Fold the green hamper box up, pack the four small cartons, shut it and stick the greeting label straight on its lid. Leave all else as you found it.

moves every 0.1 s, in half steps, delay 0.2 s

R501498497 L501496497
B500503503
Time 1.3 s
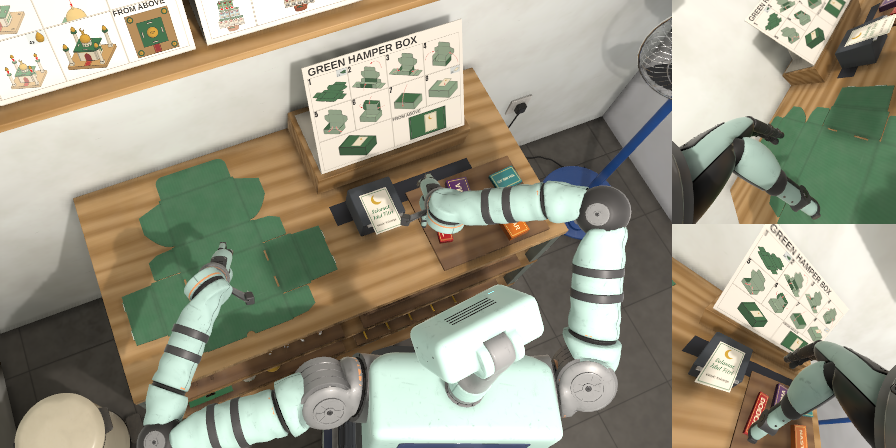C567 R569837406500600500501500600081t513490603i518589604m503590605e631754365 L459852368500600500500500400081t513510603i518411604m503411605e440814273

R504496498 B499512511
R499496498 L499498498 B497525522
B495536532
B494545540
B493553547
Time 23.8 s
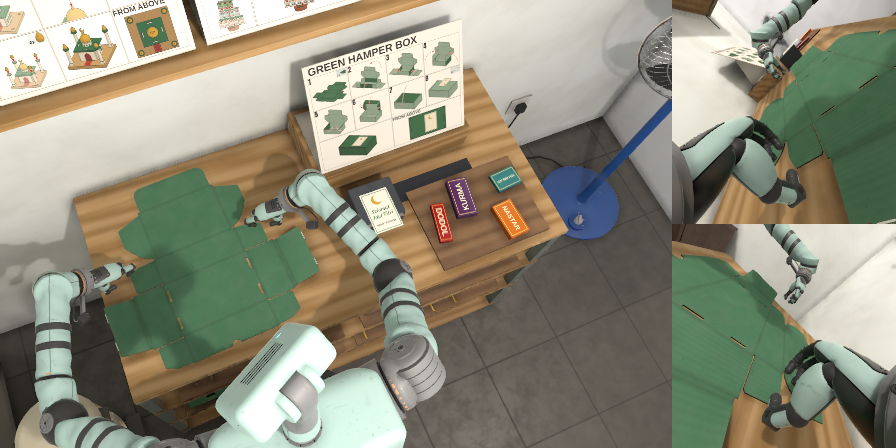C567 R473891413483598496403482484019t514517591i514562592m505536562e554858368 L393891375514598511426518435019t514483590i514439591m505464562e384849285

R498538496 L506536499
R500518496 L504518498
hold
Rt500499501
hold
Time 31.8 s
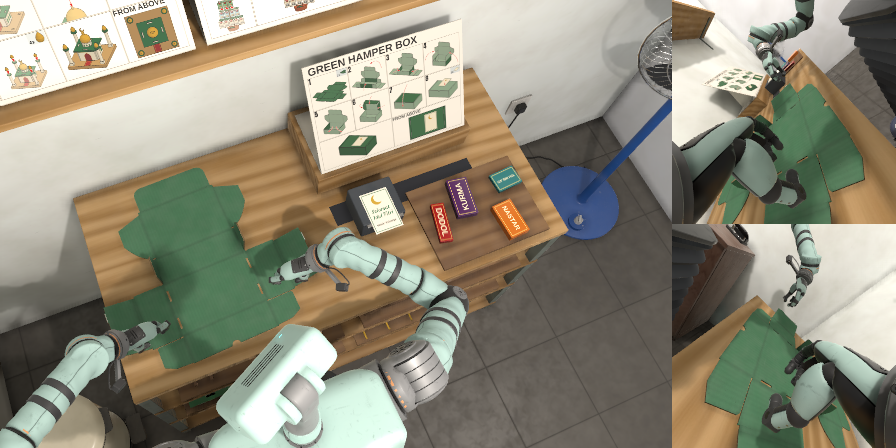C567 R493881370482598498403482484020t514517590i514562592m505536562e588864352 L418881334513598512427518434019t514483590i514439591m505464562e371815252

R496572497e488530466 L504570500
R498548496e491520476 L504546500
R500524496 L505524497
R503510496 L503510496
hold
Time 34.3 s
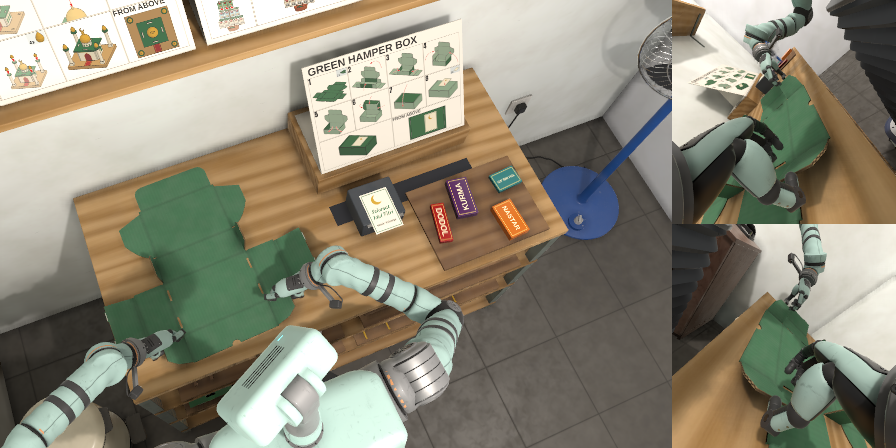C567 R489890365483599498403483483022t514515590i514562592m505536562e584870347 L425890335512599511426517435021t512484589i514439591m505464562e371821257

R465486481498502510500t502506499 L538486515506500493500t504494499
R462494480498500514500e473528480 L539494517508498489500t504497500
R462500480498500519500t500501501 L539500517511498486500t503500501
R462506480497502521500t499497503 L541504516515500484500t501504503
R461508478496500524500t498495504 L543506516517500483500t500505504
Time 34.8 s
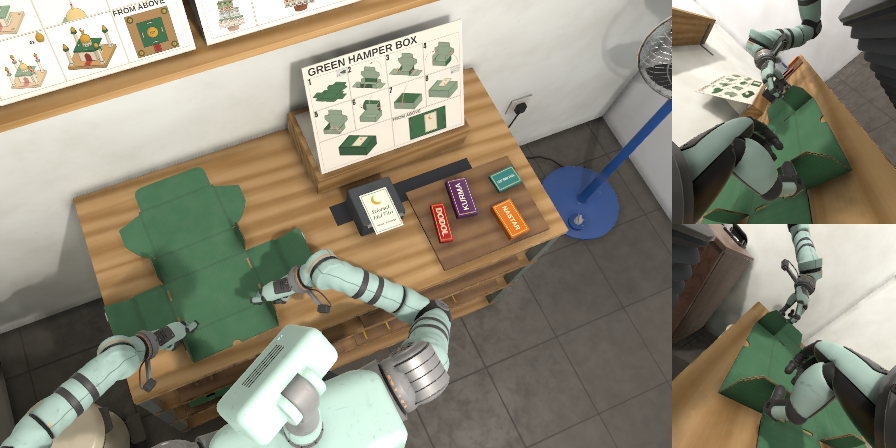C567 R480886360476597496404476484011t516525586i514562592m505536562e578873348 L434886339518597516428524435011t516475586i514439591m505464562e371823261

R463510477498500523500t499495504 L543510516517500483500t499505503
R465516481498500523500t499495503 L541516516517500483500t498504503
R470526483497500521500t499496502 L537524514515500484500t498504502
R474532486498502519500t499497501e482524451 L529530511513500485500t498503501
R482530489498500514500t499498500e486518460 L521530508510498489500t498502500
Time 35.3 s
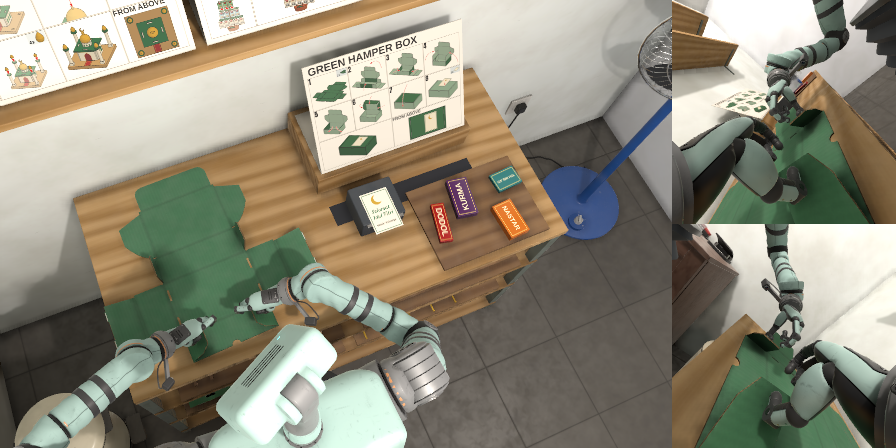C567 R468891355455589493412454485019t514518592i514562592m505536562e571882335 L447891345535589530433546441019t515483591i514439591m505464562e375839263

R489524492498500510500 L512526503507498492500
R497512495499500507500t500499499 L507514501505500496500
R504500498t500500499 L502498499t499500500
R509476505502500495500 L494476496496500506500t500499500
R518448511503500483500t502500500 L483448492489500514500
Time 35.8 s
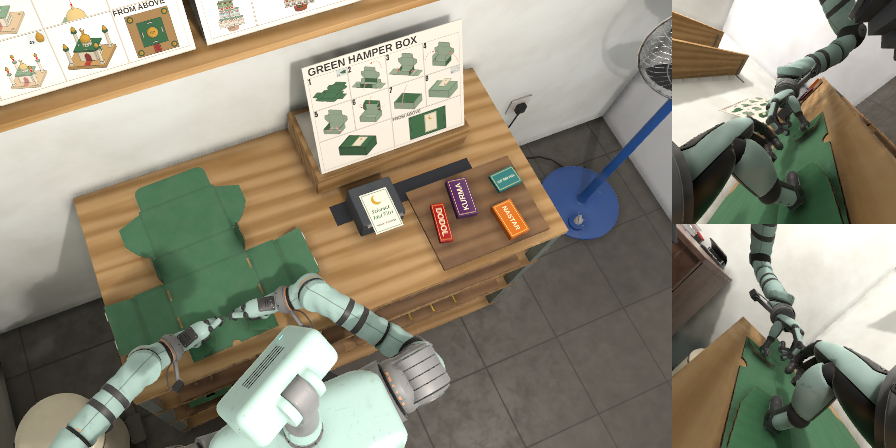C567 R465896353447585492417447486020t512516591i514562592m505536562e569885329 L450896346540585535437553444020t513484591i514439591m505464562e380851259

R531434514503502474500 L474432486484500518500t501499499e456368538
R543434517504502471500 L463430482481500520500e470382516
R563442517503500474500 L444438489482500519500e482408495
R572454513502502477500 L433450498485498516500
R542476496500514482500 L457472516485490505500
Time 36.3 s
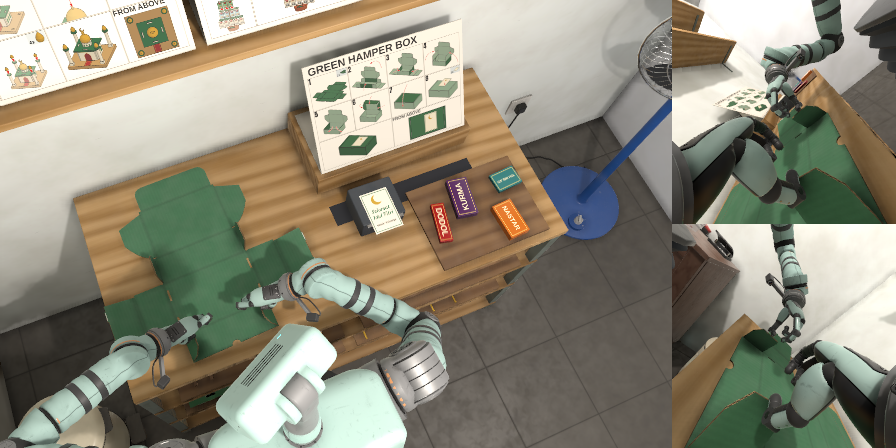C567 R473882357465593495408465485020t514517591i514562592m505536563e573878342 L441882343527593524430536438019t514483591i514439591m505464562e372826265

R506498480499528489500e493512485 L488492532485480496500
R489508472500534491500e475530470 L506504541486476493500
R488508470500536491500 L512506545487474491500
R488506470498536492500 L514506544487472491500
R488508470498536492500 L516508543487470491500
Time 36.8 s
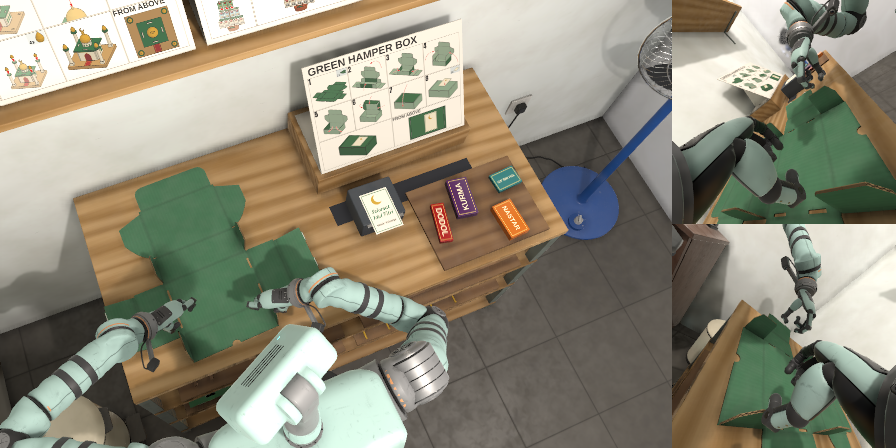C567 R479880354478597501403478506020t514517591i514562592m505536563e577875345 L434879350524596514441526424019t514483590i514439591m505464562e371818268

R488516475500534496500 L517508545489470490500
R488520479501534497500 L515510546489470490500
R488524484501536497500 L513520542490470487500
R489528485500536500500 L509530538491470486500
R489530485500536500500 L505536535492472488500
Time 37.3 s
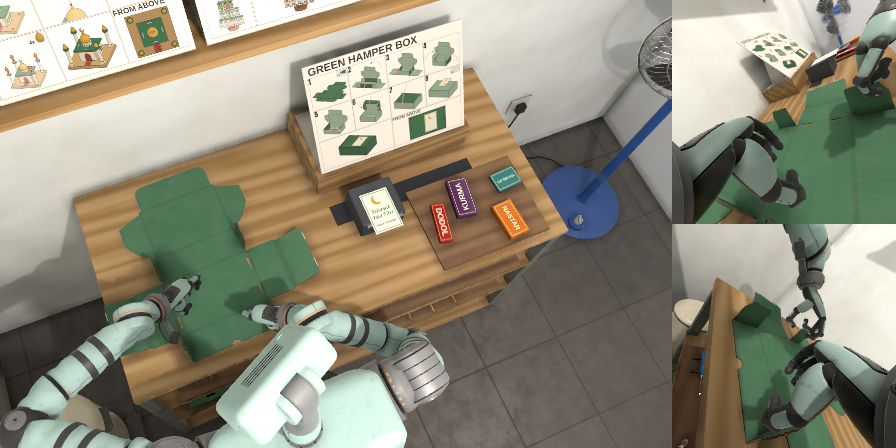C567 R476884348484598507410483539020t514517591i514562592m505536563e567883333 L438882363531595509467520408019t514483590i514439591m505464562e374826279

R487534486502536499500 L507540534494472487500
R489548494503532501500 L507542534493470485500
R492558502503526501500 L504542531494472487500
R495546504500516500500 L504540518497482493500
R499528503 L503538505
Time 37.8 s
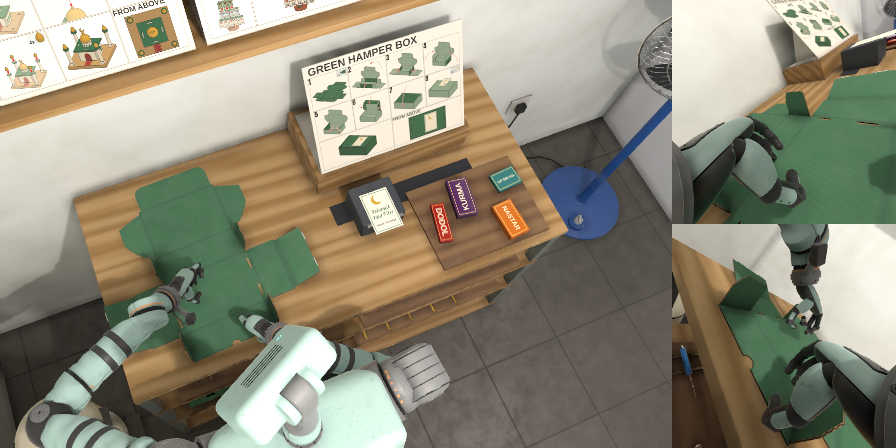C567 R472896345487598512427482566020t514517591i514562592m505536563e562888318 L440893373541590511496514401019t514483590i514439591m505464562e380841284

R503512501 L502530499
L501520497
L501510497
L502506499
hold
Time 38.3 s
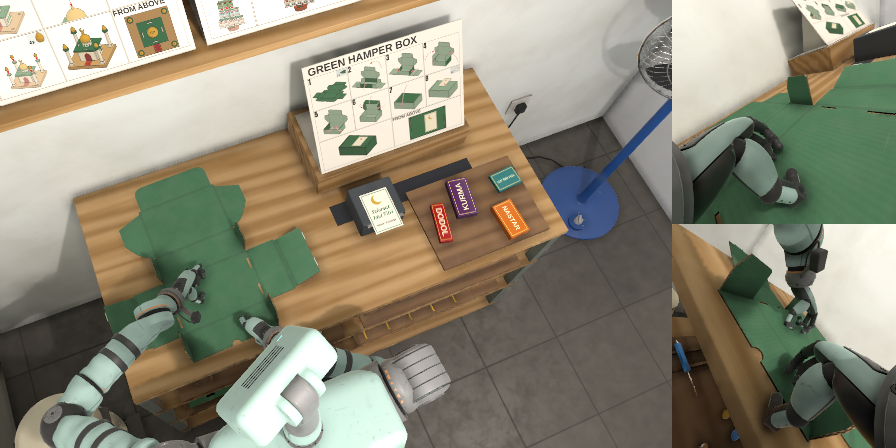C567 R472901346488599512430483570019t514518590i514562592m505536563e563888315 L440901375543590513501514401018t515482589i514439591m505464562e384849285

Lt498501502
Lt498501502
R497500508 Lt498502502
R494498511t499498502 L503506501t497502502
R494498511
R494500511 Lt497502503
hold
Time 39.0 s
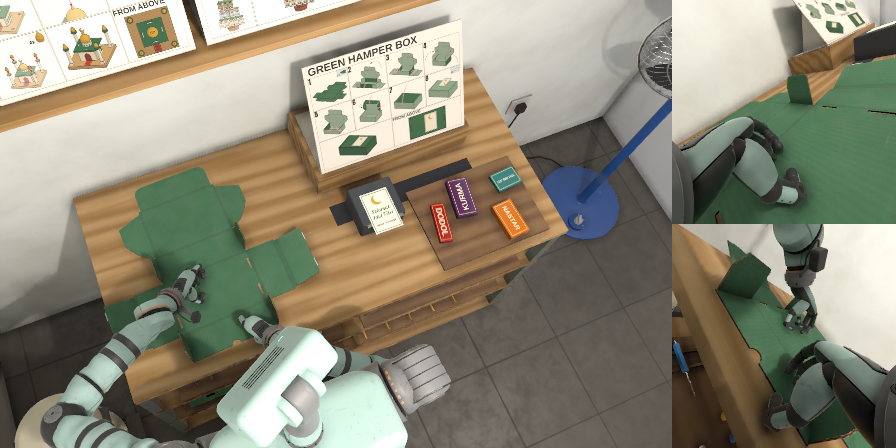C567 R471901347488599512430483570020t514517590i514562592m505536563e562888316 L440901375542590513501513401019t515483589i514439591m505464562e384849285

R499500507t500501500 L502508499t497502503
R501496506
R500492504t499502500 Lt497502502
R500488504t499503499e500498513 Lt496502502
R500486504e499496522
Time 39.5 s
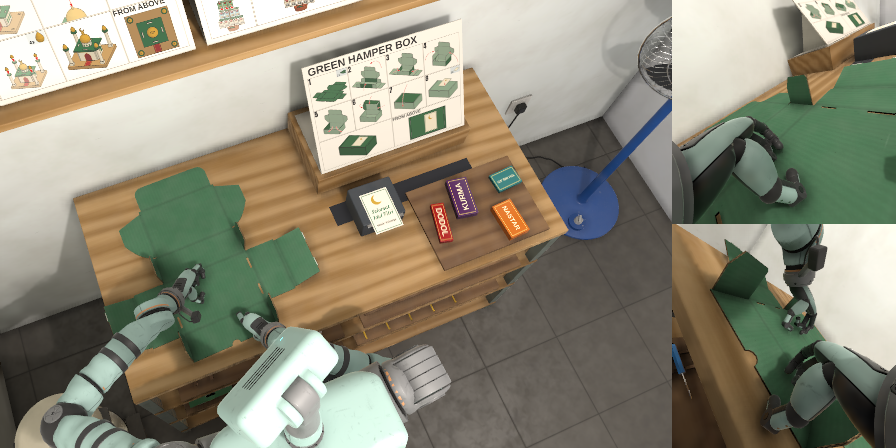C567 R471901348488599512430483570022t514515592i514562592m505536563e561888317 L440901375542590513501513401019t514482590i514439591m505464562e384849285

R499486503t499504498e499496521 Lt496503502
R499486503500500500500t499505498e498496519
R499488503e497498512
R501488502t500501500e495500504
R501486502t500499501e495500503
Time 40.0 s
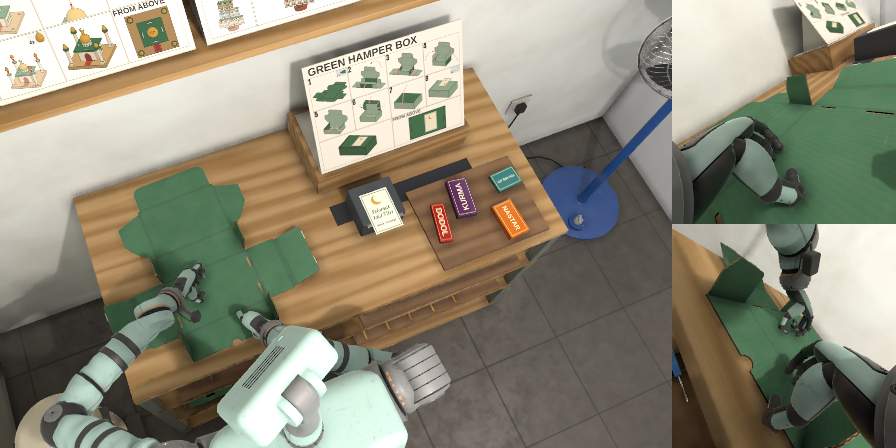C567 R470898349488598513430483570019t513517590i514562592m505536563e560888321 L440901375542590512501513401019t514482590i514439591m505464562e384849285

R499488503 Lt496504503
R498492501
hold
hold
Lt495504502
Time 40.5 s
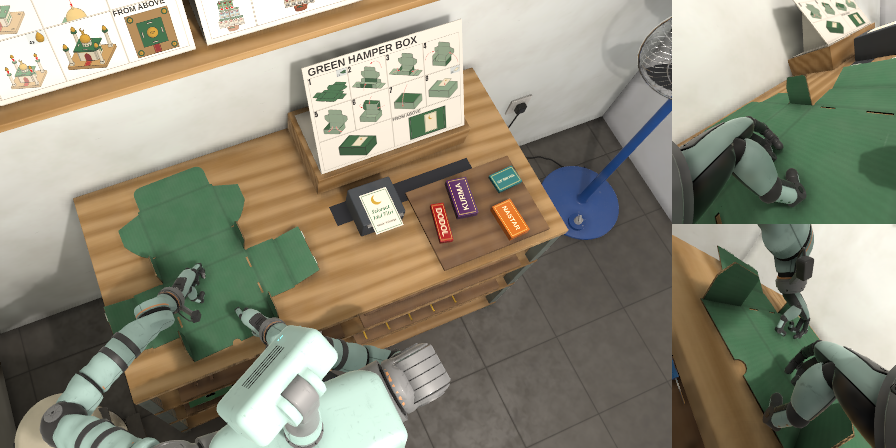C567 R470896349488599512430483570019t513518591i514562592m505536563e559888322 L440901375542590512501513401019t514482590i514439591m505464562e384849285

R503498501
hold
hold
R501500502
hold
hold
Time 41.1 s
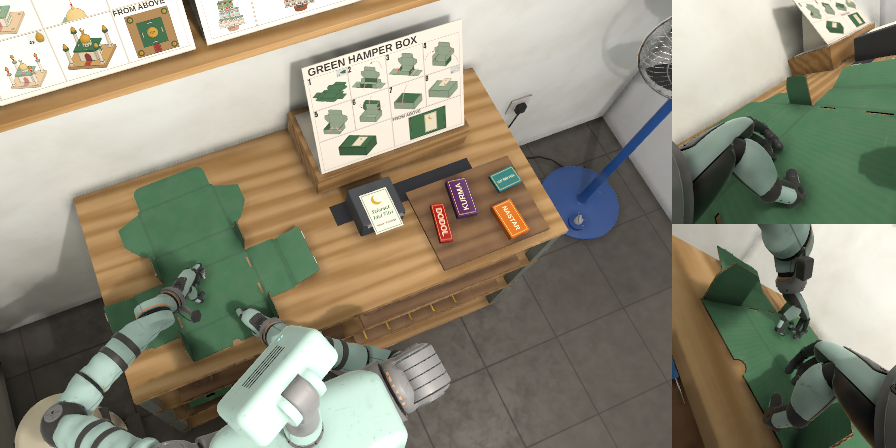C567 R470896349488599512430483570019t513518591i514562592m505536563e559888322 L440901375542590512501513401019t514483591i514439591m505464562e384849285

Lt496505502
hold
R504498494
R510498484
R511506482500498500500
R508518488
R503524496 Lt495505502
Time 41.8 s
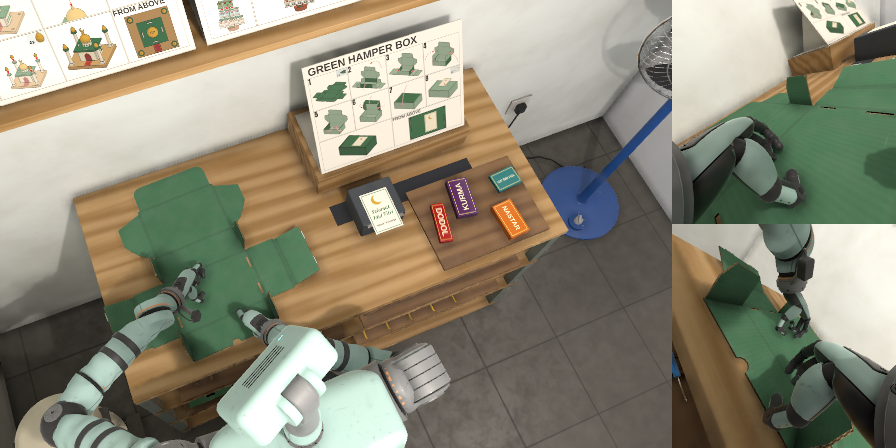C567 R471896348488598512430483570019t513518591i514562592m505536563e560888321 L440901376542590512501513401019t514483590i514439591m505464562e384849285

R501524502
R500516500
hold
Rt501499501
Rt501498501
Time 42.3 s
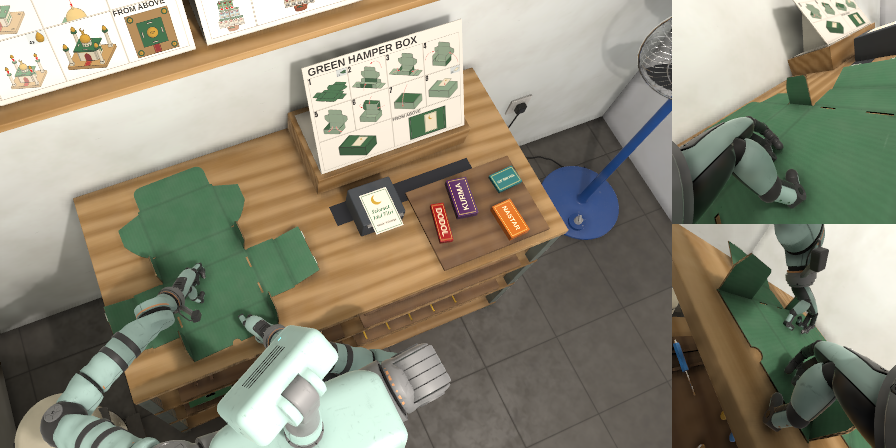C567 R472901347488599512430483569018t513518590i514562592m505536563e563888320 L440900375542590513501513401019t513483590i514439591m505464562e384849285

Lt496505501
R498502505t502498501
R495500509t502497502
R494500511 L501510497t497504501
R494502511
R496502511 Lt497504500
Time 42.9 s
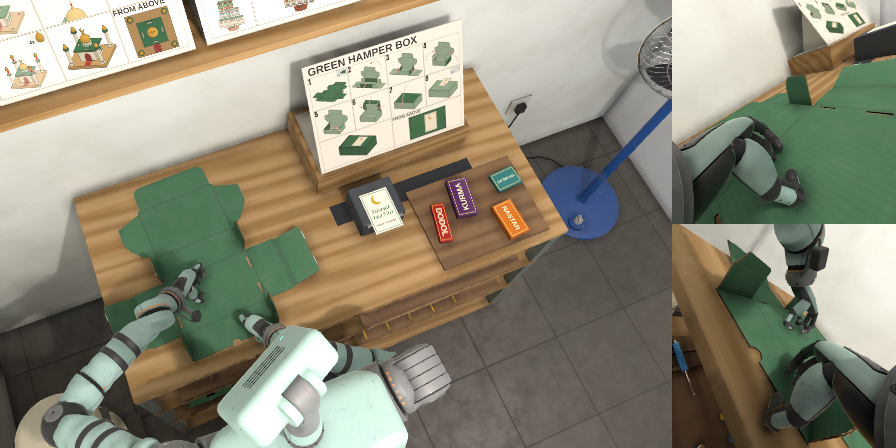C567 R471901347488599512430483569020t514517590i514562592m505536563e563888321 L440901375542590513501513401019t513483590i514439591m505464562e384849285

Rt500500501
R498500505 L501510497t497505500
R499496503t499501500 Lt498506500
R499494503t498502500 Lt498506501
R499492503t498503499e500498509 Lt498507501
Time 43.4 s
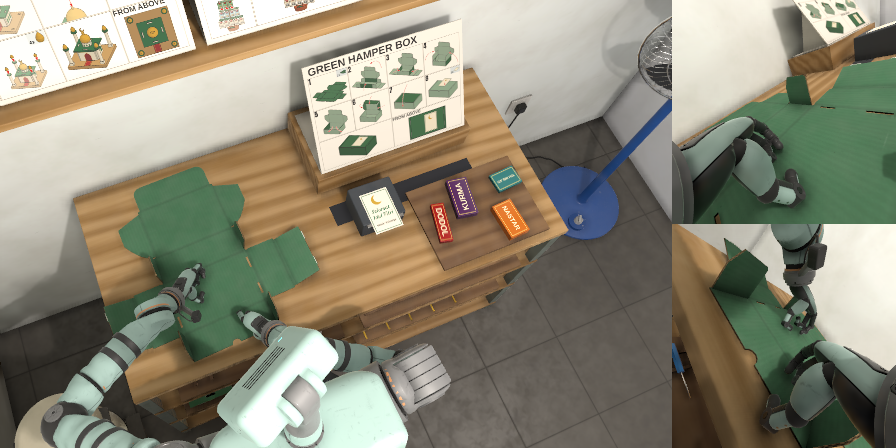C567 R471901349488599512430483569022t515515591i514562592m505536563e562887322 L440901375542590513501513401019t513483589i514439591m505464562e384849285

R501490502
R502490504t498504499 Lt499508500
Rt498505498 Lt500508500
R499494503 Lt501509500
R499494503t497506498 Lt502509500
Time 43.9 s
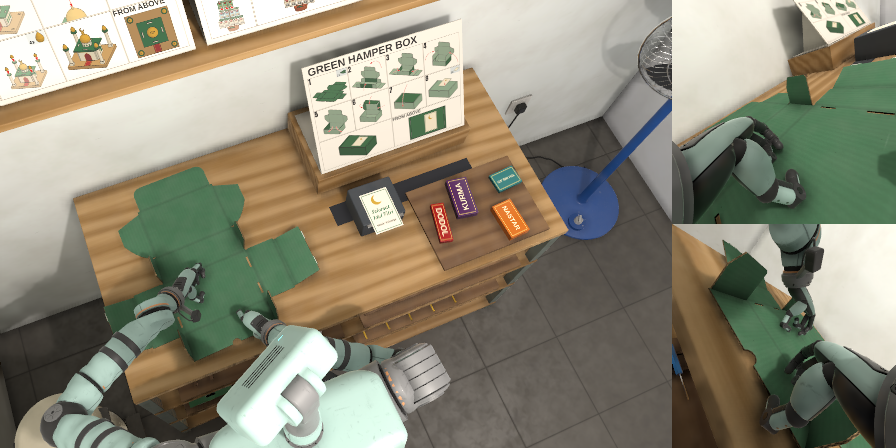C567 R471900349488599512430483569022t515514592i514562592m505536563e562887323 L440901376542590513501513401019t514483590i514439591m505464562e384849285

R499492503 Lt502509500
R500490504t498506498 Lt502508500
R500490504
R499492503t499506498
Rt499507498 Lt500505499
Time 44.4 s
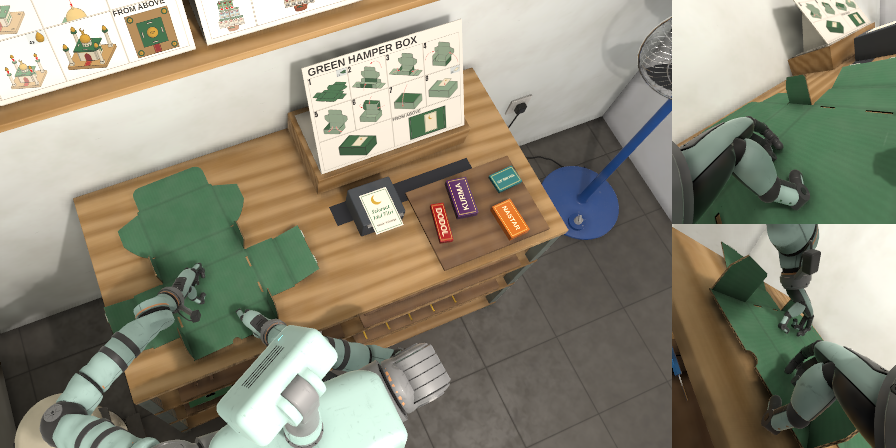C567 R470899349488599512430483569021t513515591i514562592m505536563e561887323 L440901375542590512501513401023t518487591i514439591m505464562e384848285

R499492503t500507497
R499490503
R500488504
R498488505
R497488504t501507498
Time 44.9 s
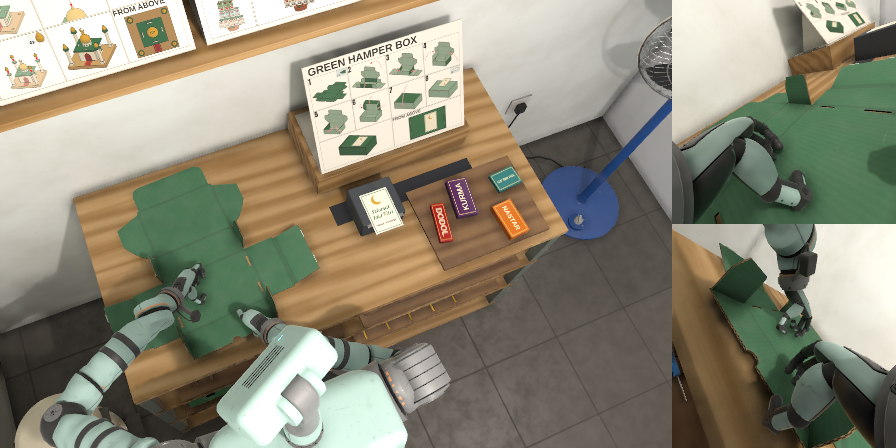C567 R470898350488599512430483569020t513516590i514562592m505536563e560887322 L440901376542590512501513401024t519488591i514439591m505464562e384848285

hold
hold
hold
R499488507 Lt499505499
R499482512501498502500
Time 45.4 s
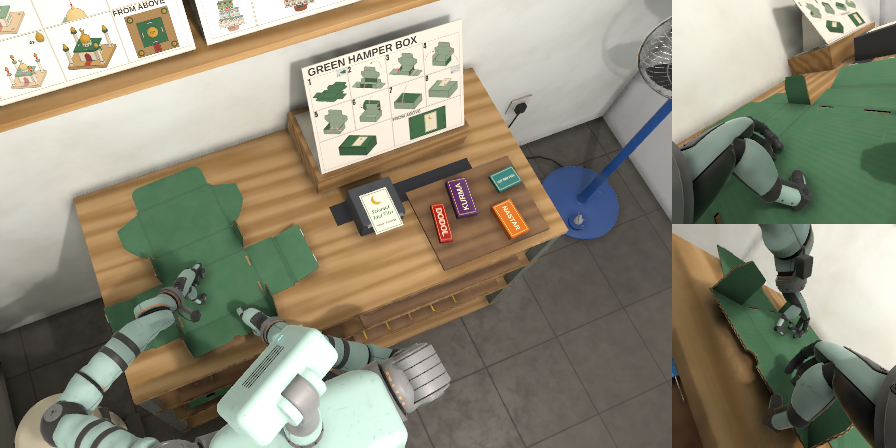C567 R470896350488599512430483569020t513517590i514562592m505536563e560887322 L440901376542590512501513401024t519488591i514439591m505464562e384848285

R497478512t501507497
R495476513500498500500 Lt498505499
R492474515e482492528
R490472516e483488543
R490472520e481490535
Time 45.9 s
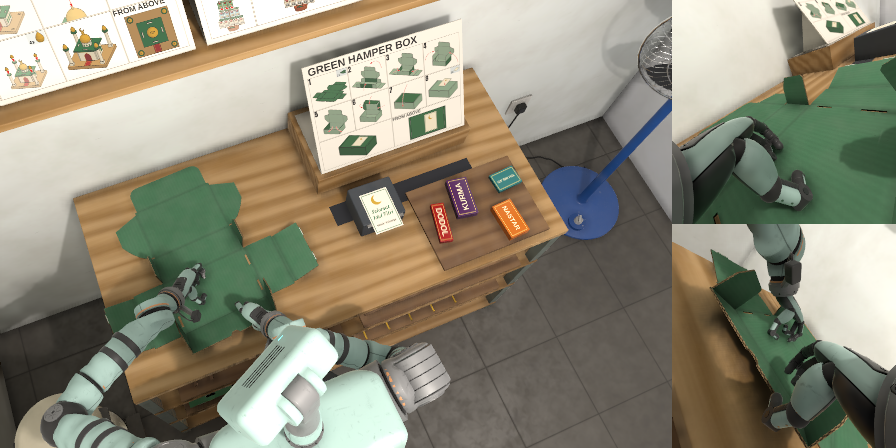C567 R470892353487598512429482568019t514517590i514562592m505536563e558887324 L440901375542590512501513401025t519488591i514439591m505464562e384849285

R489474523t501505499e478492524
R485480529t500505499
R481486535
R483492534t500504500 Lt498504499
R486496531
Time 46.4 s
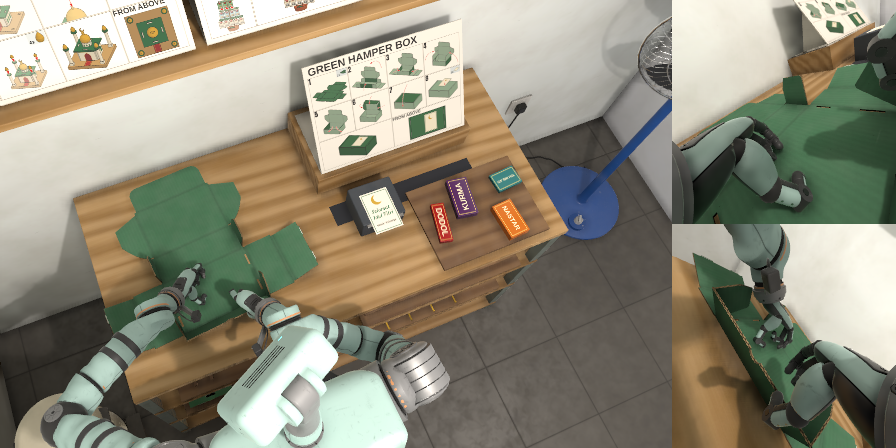C567 R467886359487598512429482568018t514519589i514562592m505536563e553885332 L440901375542590512501513401025t519489591i514439591m505464562e384849285

R489498525t500503501
R494500516 Lt497503499
R504500494t499502501
R514502474
R524504456t499501500e521512475
